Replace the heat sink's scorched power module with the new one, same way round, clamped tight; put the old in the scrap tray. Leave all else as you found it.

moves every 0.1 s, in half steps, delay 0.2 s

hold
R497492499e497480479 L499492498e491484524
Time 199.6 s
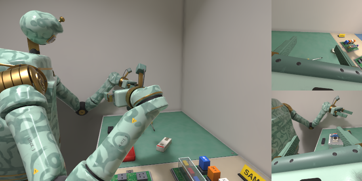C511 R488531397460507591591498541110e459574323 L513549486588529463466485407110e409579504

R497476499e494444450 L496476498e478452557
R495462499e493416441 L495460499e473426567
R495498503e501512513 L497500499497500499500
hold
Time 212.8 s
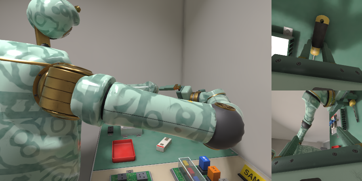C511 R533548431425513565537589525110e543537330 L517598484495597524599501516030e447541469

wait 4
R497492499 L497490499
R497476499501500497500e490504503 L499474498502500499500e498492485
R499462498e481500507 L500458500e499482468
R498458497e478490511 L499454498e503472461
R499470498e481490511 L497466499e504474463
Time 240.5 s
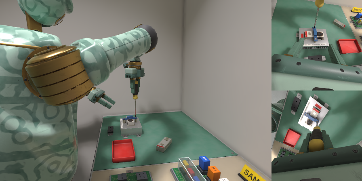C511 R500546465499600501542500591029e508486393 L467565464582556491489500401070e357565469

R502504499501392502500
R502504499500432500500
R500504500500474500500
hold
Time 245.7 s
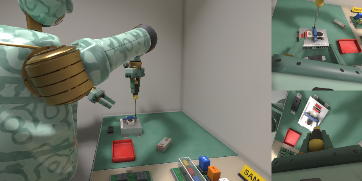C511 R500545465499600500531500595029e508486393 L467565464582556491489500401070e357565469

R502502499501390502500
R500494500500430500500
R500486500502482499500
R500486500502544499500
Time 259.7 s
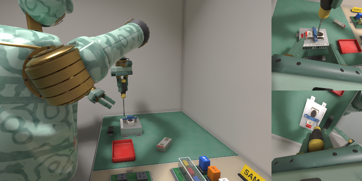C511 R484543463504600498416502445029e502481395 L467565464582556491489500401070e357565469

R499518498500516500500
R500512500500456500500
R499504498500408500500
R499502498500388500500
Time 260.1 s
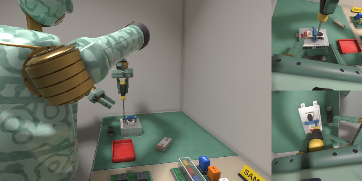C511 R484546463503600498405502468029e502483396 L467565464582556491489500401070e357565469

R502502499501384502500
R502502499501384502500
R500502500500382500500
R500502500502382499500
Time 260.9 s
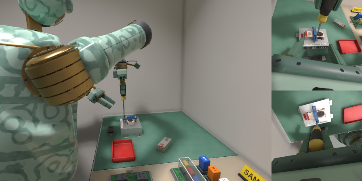C511 R484546463504600503544501410029e505482394 L467565464582556491489500401070e357565469

R500502500502384499500
R500502500503384501500
R501502502501382502500
R501502502501382502500
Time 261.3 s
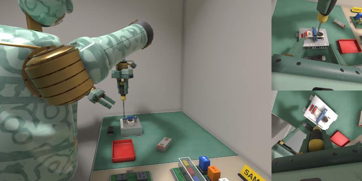C511 R484546463502600504594500465029e506482393 L467565464582556491489500401070e357565469

R500502500503384501500
R500502500503384501500
R500502500503382501500
R500502500503382501500
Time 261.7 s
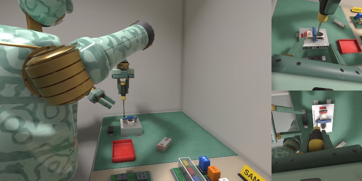C511 R484546463499600503587500548029e506483393 L467565464582556491489500401070e357565469

R498502501501384502500
R498502501500384500500
R498502501501384502500
R500502500501384502500
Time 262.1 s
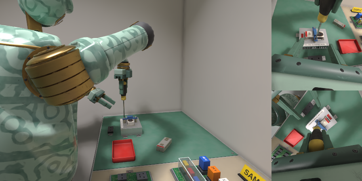C511 R484546463498600500520500598029e505483394 L467565464582556491489500401070e357565469

R500502500501390502500
R500502500501430502500
hold
hold
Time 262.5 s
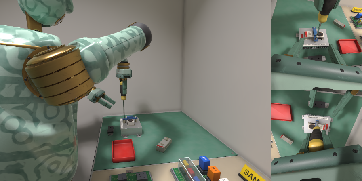C511 R484546463499600498444501583029e504484395 L467565464582556491489500401070e357565469

hold
R498494501500494500500
R498486501500500500500
R498486501502542499500
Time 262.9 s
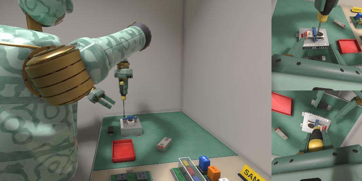C511 R484546463499600498439501579029e503483395 L467565464582556491489500401070e357565469

R499492498502588499500
R499498498500612500500
R499498498500616500500
R499498498499616498500
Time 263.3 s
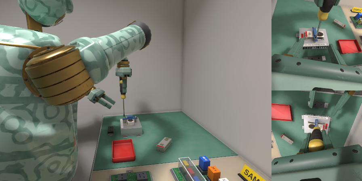C511 R484544463498600500478500598029e504483394 L467565464582556491489500401070e357565469

R500498500499616498500
R500498500500616500500
R499498498502616499500
R499498498501616497500
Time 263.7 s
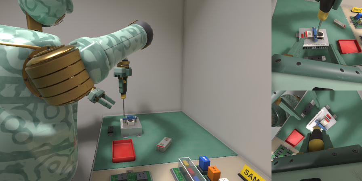C511 R484544464498600502569500573029e506482393 L467565464582556491489500401070e357565469

R499498498499618498500
R499500498500616500500
R500500500500616500500
R500498500500616500500
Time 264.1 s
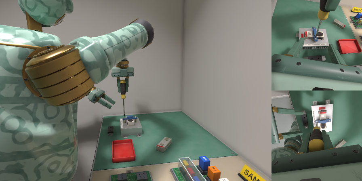C511 R483544463501600504600499493029e506481393 L467565464582556491489500401070e357565469

R499498498499616498500
R499500498499616498500
R499500498502616499500
R499498498502618499500
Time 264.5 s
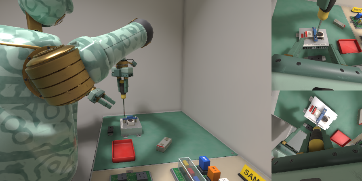C511 R484544463503600503568500426029e504481394 L467565464582556491489500401070e357565469

R499498498499616498500
R500498500497616499500
R500498500500616500500
R499500498502616499500
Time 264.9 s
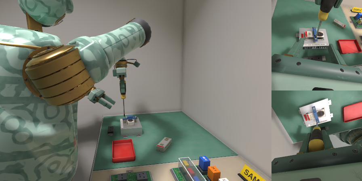C511 R484544463505600501486502401029e502481395 L467565464582556491489500401070e357565469

R501500497500608500500
R499508498500568500500
R499516498500516500500
R499512498500456500500
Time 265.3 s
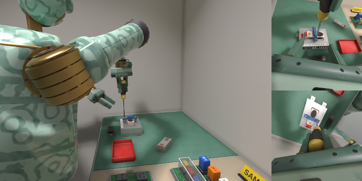C511 R484544463504600499419502441029e502482395 L467565464582556491489500401070e357565469

R500504500500408500500
R500504500500386500500
R500504500500382500500
R502504499500382500500
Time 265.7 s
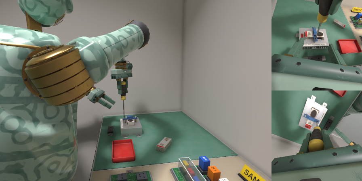C511 R483546463505600500458502409029e503482395 L467565464582556491489500401070e357565469

R502504499500384500500
R500504500500382500500
R500504500500382500500
R502504499501382502500
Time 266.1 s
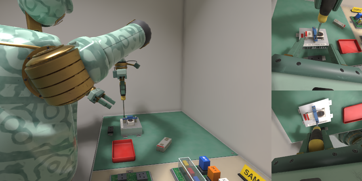C511 R483546463504600502543501410029e504482394 L467565464582556491489500401070e357565469

R503504501501382502500
R501504502503382501500
R500504500502382499500
R500504500502382499500
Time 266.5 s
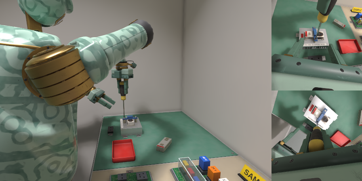C511 R484546463501600503593500464029e506482393 L467565464582556491489500401070e357565469

R501504502501384502500
R501504502501382502500
R500504500503382501500
R498504501503382501500
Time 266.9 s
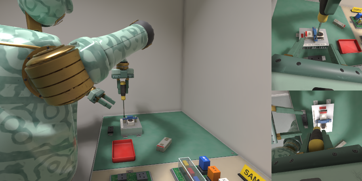C511 R484546463499600502588500547029e506483394 L467565464582556491489500401070e357565469

R499504503501382502500
R499504503501382502500
R500504500501382502500
R500504500503382501500
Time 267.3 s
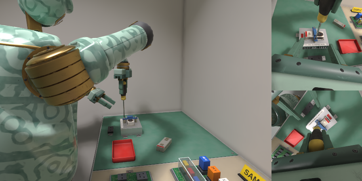C511 R484546463498600499509501600029e504483395 L467565464582556491489500401070e357565469

R500502500501390502500
R498494501501430502500
R498486501500480500500
R500486500502542499500
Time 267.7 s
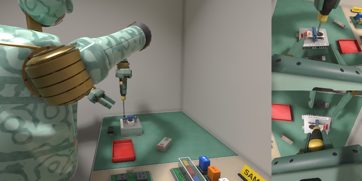C511 R484546463499600498441502581029e503483395 L467565464582556491489499401070e357565469

R499492498502590499500
R499498498500612500500
R500498500500616500500
R500498500500614500500
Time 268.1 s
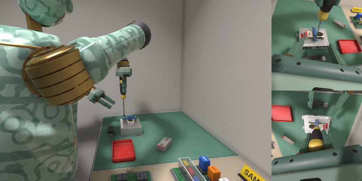C511 R484544463499600499481500598029e504482394 L467565464582556491489500401070e357565469

R499498498502614499500
R499500498501616497500
R499498498499616498500
R500498500500616500500
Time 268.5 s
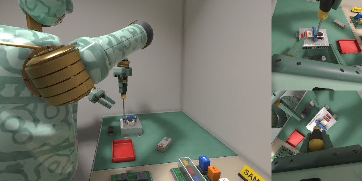C511 R483544463499600503562499578029e505482393 L467565464582556491489500401070e357565469

R500498500500614500500
R499500498500616500500
R499500498499616498500
R499498498501616497500
